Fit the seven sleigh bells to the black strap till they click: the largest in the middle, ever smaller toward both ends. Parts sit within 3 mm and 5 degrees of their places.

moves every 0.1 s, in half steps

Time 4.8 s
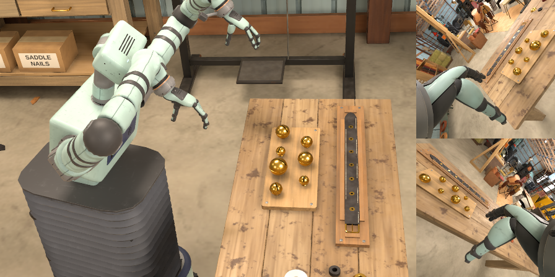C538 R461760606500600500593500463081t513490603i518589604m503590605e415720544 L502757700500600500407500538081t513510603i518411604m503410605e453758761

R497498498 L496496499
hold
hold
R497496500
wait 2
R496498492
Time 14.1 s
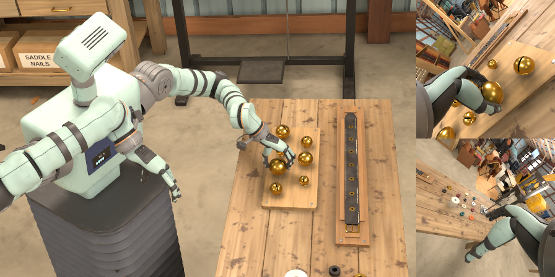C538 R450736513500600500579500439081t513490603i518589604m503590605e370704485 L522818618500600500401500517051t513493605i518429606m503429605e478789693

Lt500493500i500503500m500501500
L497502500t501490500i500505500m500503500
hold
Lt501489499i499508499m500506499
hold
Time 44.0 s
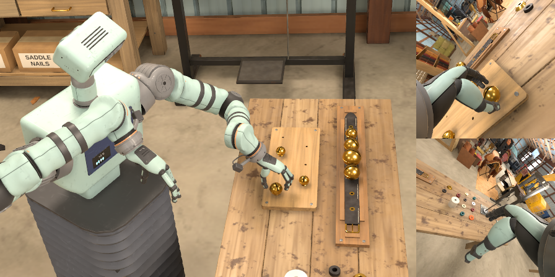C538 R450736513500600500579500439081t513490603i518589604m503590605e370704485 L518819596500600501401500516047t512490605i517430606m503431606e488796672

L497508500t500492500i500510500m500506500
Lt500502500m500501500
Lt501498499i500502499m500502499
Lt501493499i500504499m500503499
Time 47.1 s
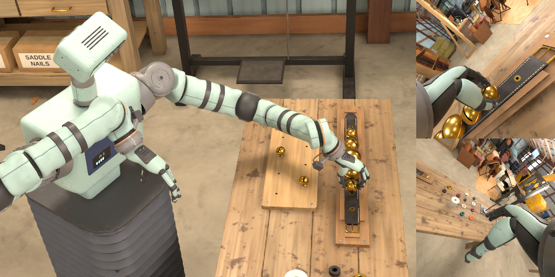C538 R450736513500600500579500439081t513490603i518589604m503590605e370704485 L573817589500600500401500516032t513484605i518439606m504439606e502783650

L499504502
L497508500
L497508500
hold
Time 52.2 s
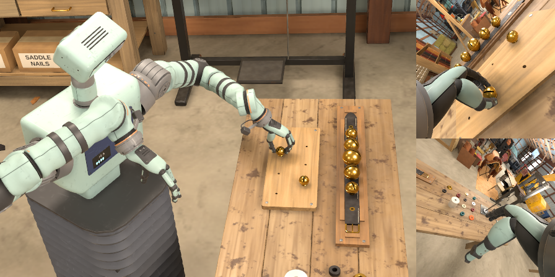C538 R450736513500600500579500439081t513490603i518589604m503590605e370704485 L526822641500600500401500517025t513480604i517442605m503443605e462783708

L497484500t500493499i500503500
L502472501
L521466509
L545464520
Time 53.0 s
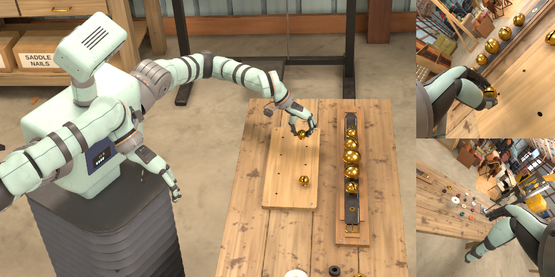C538 R450736513500600500579500439081t513490603i518589604m503590605e370704485 L546813650499600500401499517025t513480604i518443605m503443605e470776707

L579488536i500506499
L579492536e534504473
L579496536
L579498536
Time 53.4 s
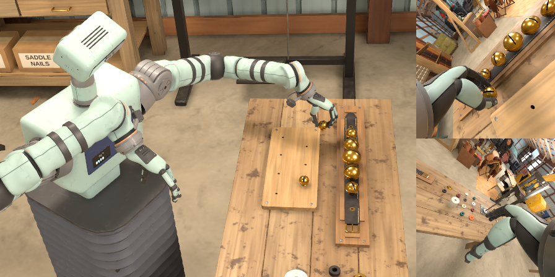C538 R450736513500600500579500439081t513490603i518589604m503590605e370704485 L564812658499600500401499517024t513480604i518443606m503443605e477776702

L579502536
L579504536
L573510533
L564516529
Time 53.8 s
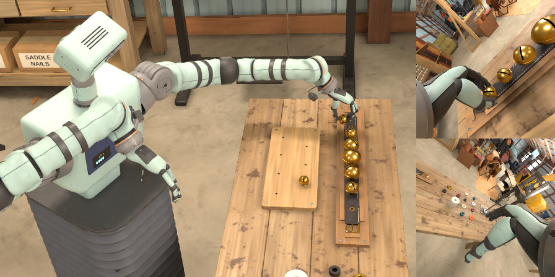C538 R450736513500600500579500439081t513490603i518589604m503590605e370704485 L581814666499600499401499517024t513480604i518443606m503443605e487775693

L543520520
L523520510
L508512503
L499502502t499492498i500504499
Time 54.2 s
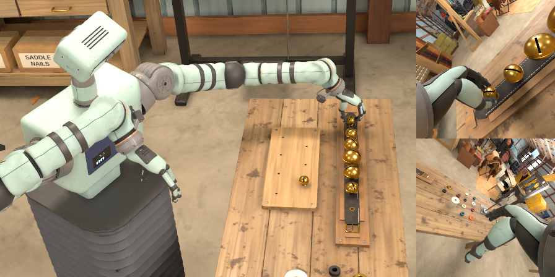C538 R450736513500600500579500439081t513490603i518589604m503590605e370704485 L586818668500600500401500517024t513480604i518443606m503443605e491777687

Lt499494499i500503499m500503499
hold
hold
L498498499
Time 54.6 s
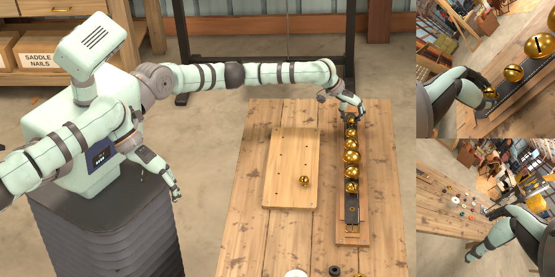C538 R450736513500600500579500439081t513490603i518589604m503590605e370704485 L586818668500600500401500517025t512480604i518443605m503443605e491777687

L498500499
L497500498
L496502499
L497504500
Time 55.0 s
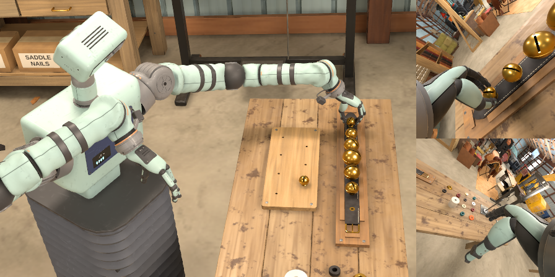C538 R450736513500600500579500439081t513490603i518589604m503590605e370704485 L586820668500600500401500517025t512480604i518443605m503443605e491777687

L497504500
L497502500t501493498i499503499
hold
hold
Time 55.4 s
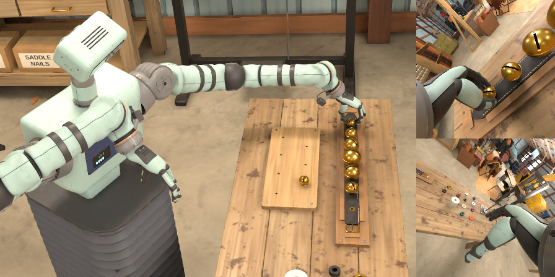C538 R450736513500600500579500439081t513490603i518589604m503590605e370704485 L586820668500600500401500517025t512480604i518442605m503443605e491778686

hold
Lt500495499i500503499m501502499
Lt500498500i500501500m500501500
Lt500501500i500499500m500499500
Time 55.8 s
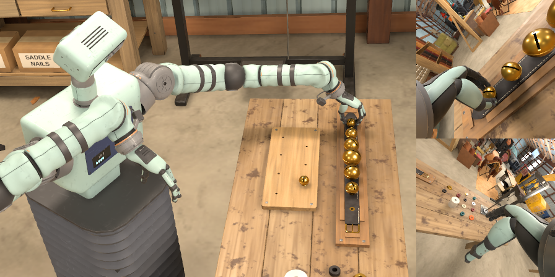C538 R450736513500600500579500439081t513490603i518589604m503590605e370704485 L586820668500600500401500517026t512481604i518442605m503443605e491778686

Lt500501500m500499500
Lt500502500i500498500m500498500
Lt500502500i500497500m500497500
Lt500506500i500494500m500493500
Lt500509500i500490500m500489500
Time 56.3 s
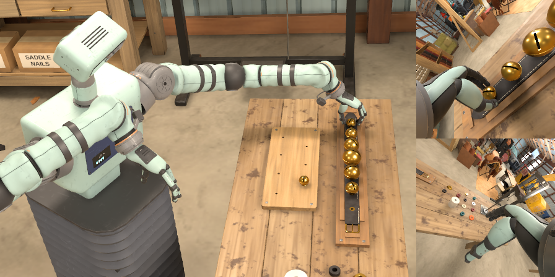C538 R450736513500600500579500439081t513490603i518589604m503590605e370704485 L586821668500600500401500517035t512485604i518437605m503437605e491778686

hold
hold
hold
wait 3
L496494499
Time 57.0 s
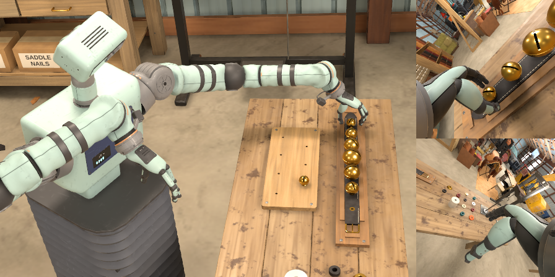C538 R450736513500600500579500439081t513490603i518589604m503590605e370704485 L586821668500600500401500517048t512491604i518430605m503430605e491778686

L496484499
L497470498
L488458486
L473452469
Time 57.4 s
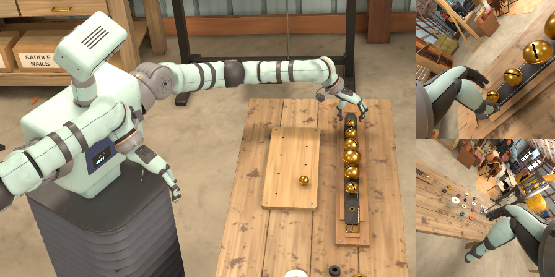C538 R450736513500600500579500439081t513490603i518589604m503590605e370704485 L585814666500600500401500516049t512491604i518430605m503430605e491776688

L456458449
L447466431
L441478422
L440486421
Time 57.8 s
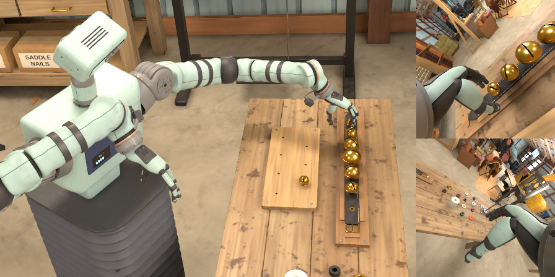C538 R450736513500600500579500439081t513490603i518589604m503590605e370704485 L573809651501600501401501516049t512491604i518430605m503430605e488774693

L438492420e497514498
L438494420
L437498418
L438498420
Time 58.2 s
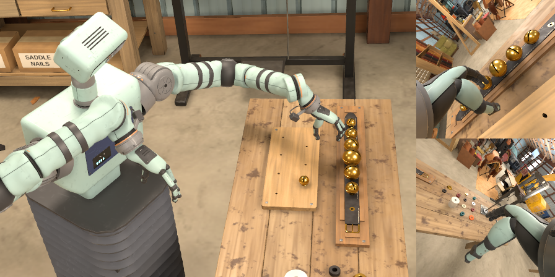C538 R450736513500600500579500439081t513490603i518589604m503590605e370704485 L561808633501600501401501516049t512491604i518430605m503430605e488777692

L438502420
L438506420
L440508421
L442510425e511532456
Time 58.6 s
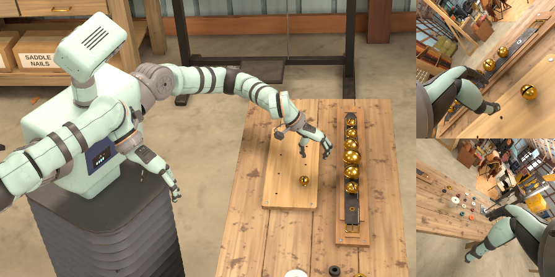C538 R450736513500600500579500439081t513490603i518589604m503590605e370704485 L548811615501600500401500516049t512491604i518430605m503430605e490780686

L449514435
L458516447
L471518462
L482516478
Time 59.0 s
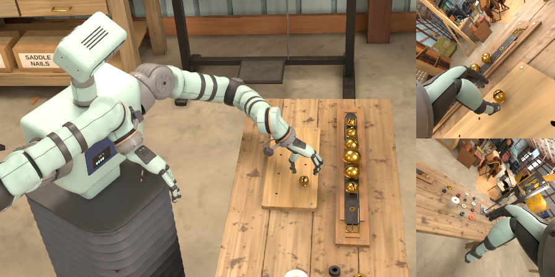C538 R450736513500600500579500439081t513490603i518589604m503590605e370704485 L540815605500600500401500516049t512491604i518430605m503430605e492787678

L489508491
hold
hold
hold
L500512500t500493500i500506500m500506500
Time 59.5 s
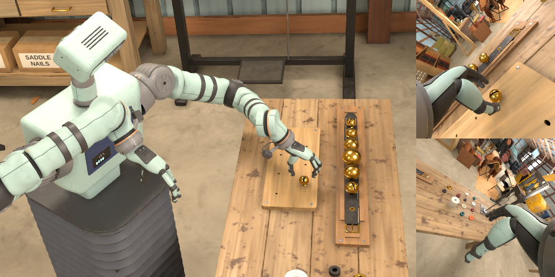C538 R450736513500600500579500439081t513490603i518589604m503590605e370704485 L540816604500600500401500516049t512491604i518430605m503430605e491788677

L500528500t500488500i500511500m500511500
L499526502t500487500i500512500m500512500
L497516500t500489500i500511500m500511500
Lt501498500i500502500m500501500
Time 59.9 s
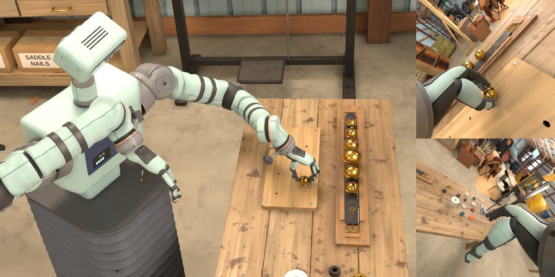C538 R450736513500600500579500439081t513490603i518589604m503590605e370704485 L540821604500600500401500516026t512480604i518442605m503442606e490790677

Lt501494499i500503499m500501499
Lt501491497i500505498m501502498
Lt501491498
L499498502t501490498i500507499m500504499
hold
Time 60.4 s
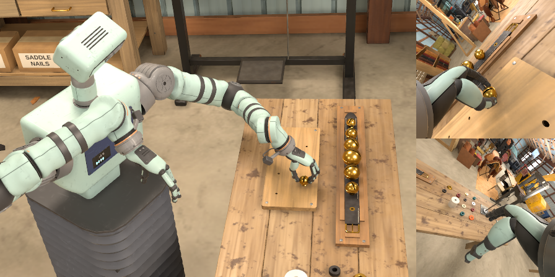C538 R450736513500600500579500439081t513490603i518589604m503590605e370704485 L540822604500600500401500517024t513479604i518442605m504442605e490790677

hold
hold
L499486502
L501474498
L513464483
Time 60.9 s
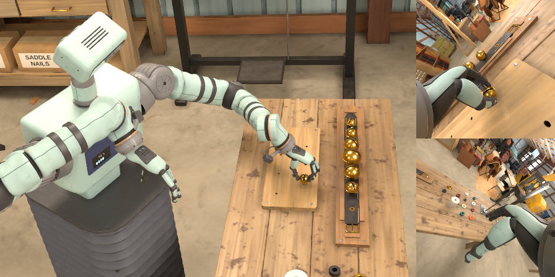C538 R450736513500600500579500439081t513490603i518589604m503590605e370704485 L540819604500600500401500516024t513479604i518442605m503442605e490789677

L528460466
L542466452
L553474445
L556482440
